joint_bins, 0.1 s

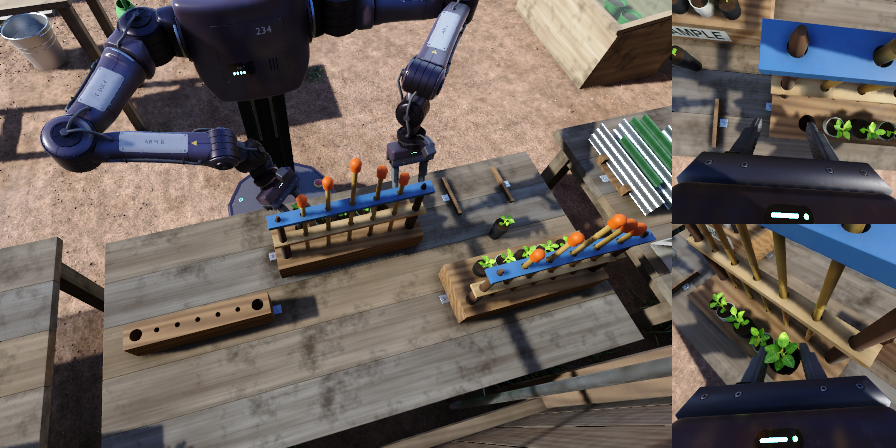R joints 83 37 -105 124 -36 -38 -69, 432 35 893, 47 47 -74, 71 -71 0, 44. L joints 98 85 -101 127 -72 -15 -50, 430 333 930, 34 0 -94, 0 -100 0, 63. Torso joints 710. Base. Camera 944 -15 1780, -46 13 -88, 26 97 1

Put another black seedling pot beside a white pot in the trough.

127 127 127 127 129 128 127 98 128 128 128 128 128 128 128 147 128 128 128 128
